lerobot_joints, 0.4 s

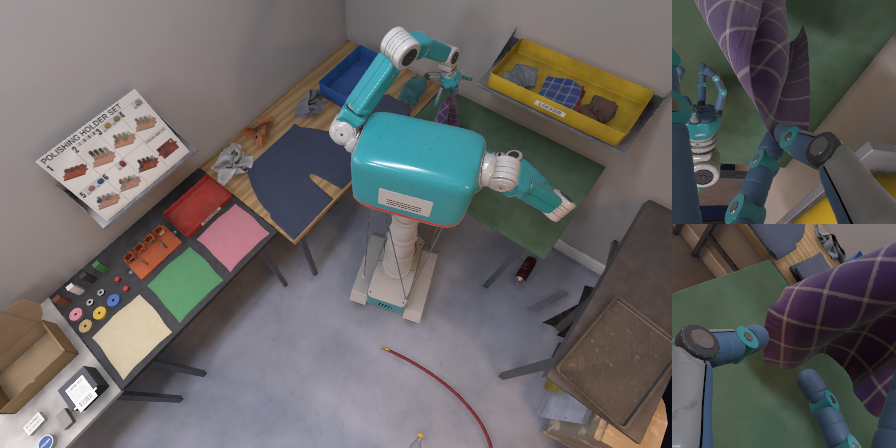R joints 9 54 -40 105 125 -46 -1, 332 -161 954, 7 95 -30, 100 -7 0, 31, tips 0 -22 123, 96 0 109, 0 22 123, -96 0 109. L joints 154 9 -145 94 -160 -34 -110, 435 -45 1205, 20 -25 -95, 66 75 -5, 0, tips 0 1 124, 83 0 119, 0 -7 127, -85 0 117. Torso joints 578. Base. Camera -792 -85 2350, 40 22 -89, 35 -93 -8
{"right_j1.pos": 9.4, "right_j2.pos": 53.7, "right_j3.pos": -39.6, "right_j4.pos": 105.2, "right_j5.pos": 125.0, "right_j6.pos": -45.6, "right_j7.pos": -1.4, "right_grip.pos": 24, "right_thumb_x.pos": 0.0, "right_thumb_y.pos": -22.2, "right_thumb_z.pos": 122.9, "right_index_x.pos": 96.2, "right_index_y.pos": 0.0, "right_index_z.pos": 108.6, "right_middle_x.pos": 0.0, "right_middle_y.pos": 22.0, "right_middle_z.pos": 123.1, "right_ring_x.pos": -95.9, "right_ring_y.pos": 0.0, "right_ring_z.pos": 108.6, "left_j1.pos": 154.5, "left_j2.pos": 8.5, "left_j3.pos": -144.9, "left_j4.pos": 93.7, "left_j5.pos": -160.4, "left_j6.pos": -33.7, "left_j7.pos": -109.8, "left_grip.pos": 0, "left_thumb_x.pos": 0.0, "left_thumb_y.pos": 1.1, "left_thumb_z.pos": 124.0, "left_index_x.pos": 83.5, "left_index_y.pos": 0.0, "left_index_z.pos": 118.6, "left_middle_x.pos": 0.0, "left_middle_y.pos": -6.7, "left_middle_z.pos": 127.1, "left_ring_x.pos": -85.1, "left_ring_y.pos": 0.0, "left_ring_z.pos": 117.5, "t1.pos": 577.8, "forward.pos": 0.0, "left.pos": 0.0, "turn_left.pos": 0.0}

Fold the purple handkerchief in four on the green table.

{"right_j1.pos": 8.4, "right_j2.pos": 51.0, "right_j3.pos": -38.5, "right_j4.pos": 103.0, "right_j5.pos": 126.8, "right_j6.pos": -47.0, "right_j7.pos": -4.4, "right_grip.pos": 24, "right_thumb_x.pos": 0.0, "right_thumb_y.pos": -22.6, "right_thumb_z.pos": 122.6, "right_index_x.pos": 96.2, "right_index_y.pos": 0.0, "right_index_z.pos": 108.3, "right_middle_x.pos": 0.0, "right_middle_y.pos": 22.0, "right_middle_z.pos": 122.9, "right_ring_x.pos": -96.0, "right_ring_y.pos": 0.0, "right_ring_z.pos": 108.5, "left_j1.pos": 154.1, "left_j2.pos": 8.7, "left_j3.pos": -144.2, "left_j4.pos": 93.1, "left_j5.pos": -163.1, "left_j6.pos": -33.9, "left_j7.pos": -114.1, "left_grip.pos": 0, "left_thumb_x.pos": 0.0, "left_thumb_y.pos": -15.1, "left_thumb_z.pos": 113.3, "left_index_x.pos": 84.4, "left_index_y.pos": 0.0, "left_index_z.pos": 118.2, "left_middle_x.pos": 0.0, "left_middle_y.pos": 20.7, "left_middle_z.pos": 109.5, "left_ring_x.pos": -85.1, "left_ring_y.pos": 0.0, "left_ring_z.pos": 117.6, "t1.pos": 577.8, "forward.pos": 0.1, "left.pos": 0.0, "turn_left.pos": 0.0}
